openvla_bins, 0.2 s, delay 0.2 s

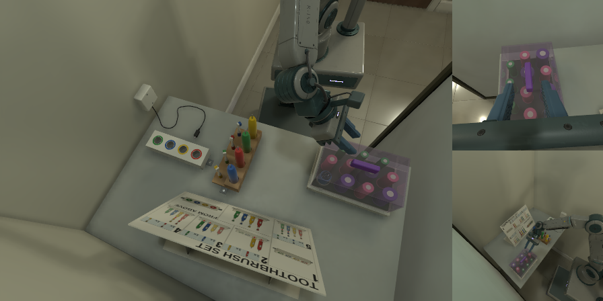R 312 -21 581, 75 52 41, -40 85 -35, 38. Camera 775, -11 -42 -90

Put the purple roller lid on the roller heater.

128 128 128 128 128 128 88
